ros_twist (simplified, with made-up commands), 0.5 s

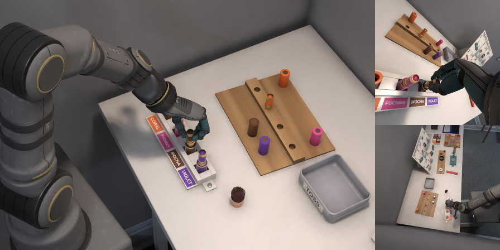R 402 25 73, -2 -8 -100, 73 -68 4, 8, tips 13 27 105, 20 48 105, 6 48 106. Base. Camera -61 -569 1107, 36 48 -80, 80 -60 1

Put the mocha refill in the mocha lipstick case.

twist: {linear: {x: 0.002, y: 0.000, z: -0.005}, angular: {x: 0.00, y: 0.00, z: 0.00}}
gripper: {position: 0.000}
thumb: {thumb_x: 0.000, thumb_y: 0.000, thumb_z: 0.000}
index: {index_x: 0.000, index_y: 0.000, index_z: 0.000}
middle: {middle_x: 0.000, middle_y: 0.000, middle_z: 0.000}
cmd_vel: {linear: {x: 0.000, y: 0.000}, angular: {z: 0.000}}
